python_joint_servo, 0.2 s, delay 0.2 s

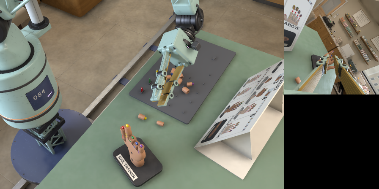R joints -38 52 113 -62 84 116, 658 110 196, 20 -96 -22, -59 -29 76, 22. Torso joints 121. Base. Camera 972 -414 968, -37 51 -78, 84 55 -5
arm.servo_j([-0.657, 0.911, 1.964, -1.081, 1.473, 2.016])
arm.gripper.move(0.022)
torso.move(0.121)
base.move(0.000, 0.000, 0.000)

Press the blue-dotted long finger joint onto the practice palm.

arm.servo_j([-0.766, 0.869, 2.019, -1.087, 1.376, 1.794])
